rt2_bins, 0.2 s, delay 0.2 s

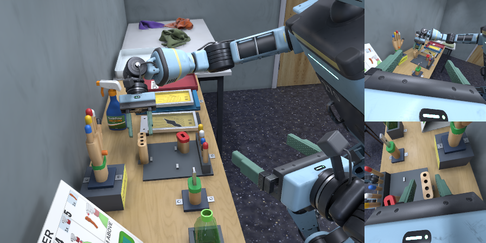R 668 -96 105, -5 73 -68, 100 6 0, 49. L 413 308 305, 40 -91 -8, -91 -40 -6, 110. Base. Camera 574 744 636, -4 -86 -51, -100 7 -5

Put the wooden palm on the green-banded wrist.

0 128 128 116 128 128 128 140 128 128 128 128 128 128 0 128 128 128
